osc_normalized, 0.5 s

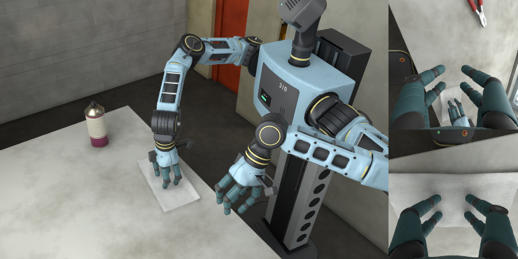R 516 26 16, 0 0 -100, -4 100 0, 43, tips 19 -29 131, 19 30 131, -19 29 131, -19 -29 131. L 448 300 155, 38 2 -93, 93 4 38, 28, tips 19 22 131, 19 -22 131, -19 -22 131, -19 21 131. Camera 791 781 847, -34 -70 -62, -91 42 3

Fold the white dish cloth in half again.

[0.000, 0.000, 0.000, 0.000, 0.000, 0.000, 0.81, 0.000, 0.083, -0.019, 0.000, -0.120, -0.028, 0.000, -0.117, -0.028, 0.000, 0.117, -0.028, 0.002, -0.002, 0.002, 0.000, 0.000, 0.000, 0.50, 0.000, 0.000, 0.000, 0.000, 0.000, 0.000, 0.000, 0.000, 0.000, 0.000, 0.000, 0.000]
